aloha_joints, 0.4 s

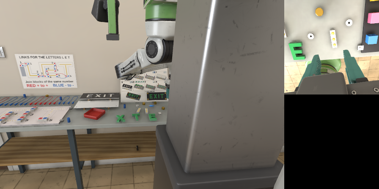R joints -34 65 91 114 -67 -99 -84, 666 -172 145, 0 0 -100, 10 -100 0, 50. Torso joints 548. Base. Camera -297 150 537, 93 -11 -36, -11 -99 2
[-0.585, 1.141, 1.588, 1.990, -1.164, -1.726, -1.473, 0.53, 0.548, 0.000, 0.000, 0.000]

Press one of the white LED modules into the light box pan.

[-0.598, 1.118, 1.618, 1.978, -1.131, -1.705, -1.457, 0.53, 0.548, 0.000, 0.000, 0.000]
